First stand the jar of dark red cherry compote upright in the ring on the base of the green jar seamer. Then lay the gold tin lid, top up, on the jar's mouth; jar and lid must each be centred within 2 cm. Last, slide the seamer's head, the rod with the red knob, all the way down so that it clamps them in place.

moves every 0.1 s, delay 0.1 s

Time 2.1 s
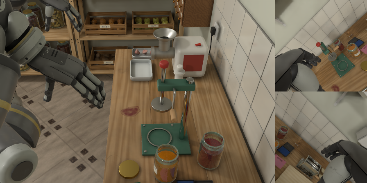C539 R472582345500600500600500503080t513490603i518589604m503590605r489590602l476588586e443587282 L441596443500600500400500497081t513510603i518411604m503411605r489410602l476412586e372613460

hold
Lt500501500i500498500
Lt500507497i500492496m500495498r500498499
Lt500514493i500488493m500490494r500492496l499496497
Lt499517489i500483489m500483488r500486492l499491493
Lt500514489i500484489r500485490l498485486
Lt500508493i500488491m500491493l499487488
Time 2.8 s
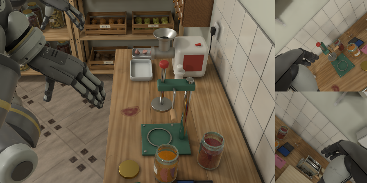C539 R472582345500600500600500503080t513490603i518589604m503590605r489590602l476588586e443587282 L441596443500600500400500497081t512525595i518399599m503398597r489400597l476408583e372613460

Lt501504496i500492493m500494496r500494495
Lt500502498i500498497r500495495
Li500497495l499497497
L500501501t500499501i500507504m500502502r500503502l501502502
L501508505500500499500t500495504m500506504l501504504
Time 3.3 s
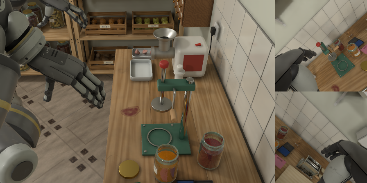C539 R472582345500600500600500503080t513490603i518589604m503590605r489590602l476588586e443587282 L441596443500600500400500497081t513531590i517392593m503390591r489390588l475397573e372613460

L503517511499499498500t500492506i500507504m500506504
L508529518497497497500t500496503m500505504r500505504
L514538520495495495500t500498502m500505504r500505504l500501501
L522541515494494494500t500499501
L529541508492492493500t500497502e512542517
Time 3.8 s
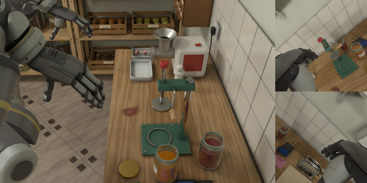C539 R472582345500600500600500503080t513490603i518589604m503590605r489590602l476588586e443587282 L446610451507600494401506491081t513525595i517400598m503398598r489398595l476402578e375627469

L535538499491491493500t500499500i500501500e507533511
L537533492490490492500t500494503i500504502m500502501e507523507
L540529486489490492500t500499501i500499500m500501500
L541527483489490492500t500496502i500501501m500501500
L542524480489489493500t500501500i500498499m500499500
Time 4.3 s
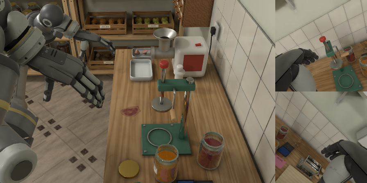C539 R472582345500600500600500503080t513490603i518589604m503590605r489590602l476588586e443587282 L467629447523595479406517471081t513521598i517401598m503401599r489399595l476402578e380643475

L542521477488489493500
L542519475488490493500t500502499m500499500
L542517474488490493500
L542515473489490493500
L542514472489490493500e568539493
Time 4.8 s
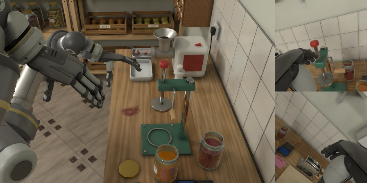C539 R472582345500600500600500503080t513490603i518589604m503590605r489590602l476588586e443587282 L491639434541584465416520449081t513521597i517400598m503399599r489399595l476402578e398651478

L542513471489489493500e562532487
L541512470489489493500
L541513471489489493500
L541515472489488493500
L541517473489487493500
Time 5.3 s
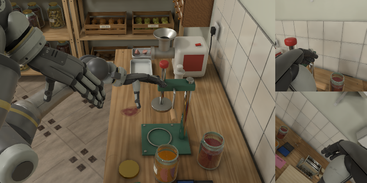C539 R472582345500600500600500503080t513490603i518589604m503590605r489590602l476588586e443587282 L515646418559570459431517430081t513521597i517400598m503399599r489399595l476402578e432668470

L541518474490487493500
L539520477490486494500
L537521480491485494500e529518469
L535522483492484494500e525516469
L532522486493483494500e523516468
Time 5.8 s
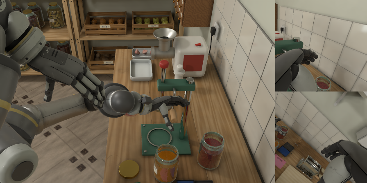C539 R472582345500600500600500503080t513490603i518589604m503590605r489590602l476588586e443587282 L537657405577555466454509412081t513521597i517400598m503399599r489399595l476402578e453680454

L529524488494483495500e520515469
L527525492494483495500
L524526496495483496500
L521527499496482497500
L517528503497482498500
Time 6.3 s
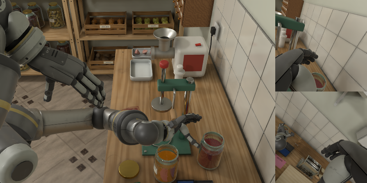C539 R472582345500600500600500503080t513490603i518589604m503590605r489590602l476588586e443587282 L553670402589545488485501401081t513521597i517400598m503399599r489399595l476402578e463688437

L515528506498482499500e509506478
L512528510499482500500e508504481
L509528513499482500500e506504481
L505528515500483501500
L503525516500484502500e503508482
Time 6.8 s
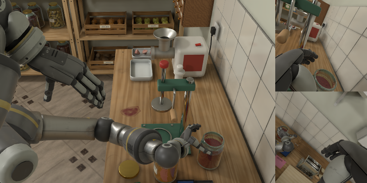C539 R472582345500600500600500503080t513490603i518589604m503590605r489590602l476588586e443587282 L560686407588544517520499402081t513521597i517400598m503399599r489399595l476402578e468692425

L502521514500487502500e501511482
L501515510501491501500e500510485
L500507506501495501500e500505492
L499502502
hold
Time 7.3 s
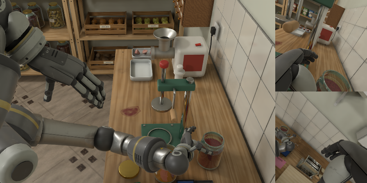C539 R472582345500600500600500503080t513490603i518589604m503590605r489590602l476588586e443587282 L560694414583546533537500407081t513521597i517400598m503399599r489399595l476402578e469696417

hold
L505502502499497500500
L510505505499493501500
L517508507499489502500
L521511509499487502500
L520514510499489502500
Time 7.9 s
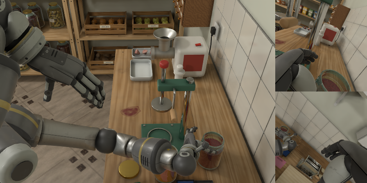C539 R472582345500600500600500503080t513490603i518589604m503590605r489590602l476588586e443587282 L564696416578547541546500411081t513521597i517400598m503399599r489399595l476402578e472693410

L517517510499492502500t500499501i500501501m500502501r500501501l500501501
L512518508499495501500t500496503i500504503m500505503r500505503l500504503
L508517506t500492505i500508505m500508505r500508505l500507506
L505512504t500490505i500510506m500510505r500510506l500509507
Lt500491504i500511505m500511503r500511504l500509506
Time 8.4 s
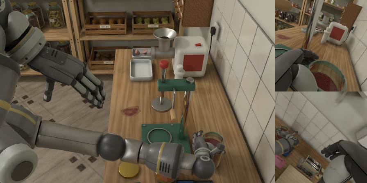C539 R472582345500600500600500503080t513490603i518589604m503590605r489590602l476588586e443587282 L572705421571550550558500418081t513518600i517404600m503404602r489403598l476406581e478681395

Lt500491503i500511503m500512502r500511502l500509505
Lt500496501i500501500m500499500r500505500l500503502
Lt501483503i500505501m500499500r500502500
Lt501470504i500509503m500504501r500504501
Lt501466502i500515503m500508501r500506501
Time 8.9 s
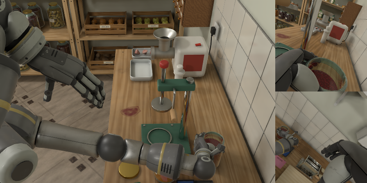C539 R472582345500600500600500503080t513490603i518589604m503590605r489590602l476588586e443587282 L573706421571550550558500418081t512509603i517413604m503412605r489413602l476415587e479680393

Lt501469502i500516503r500508502
Lt501463500i500524503m500513500l500503502
Li500521503m500514500r501508502l500506503
Lm500513500
hold
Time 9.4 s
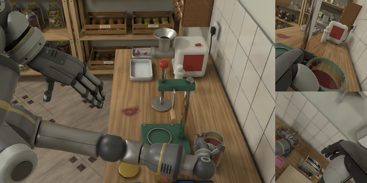C539 R472582345500600500600500503080t513490603i518589604m503590605r489590602l476588586e443587282 L572706421571550550558500418080t513506604i518415605m503413605r489413602l476417589e479680393

L500498502
L500495501
L500491501
L500489501501500499500r501507501l501502501
L500489499
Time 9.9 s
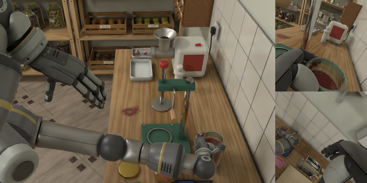C539 R473582346500600500600500503080t513490603i518589604m503590605r489590602l476588586e443587282 L573705421571550550558500418079t511506604i517415605m503413605r489413602l476420590e479681394

L499492498
hold
hold
L495491498500501500500t504464501i499519503r501508501l500502501
L490483496500503500500
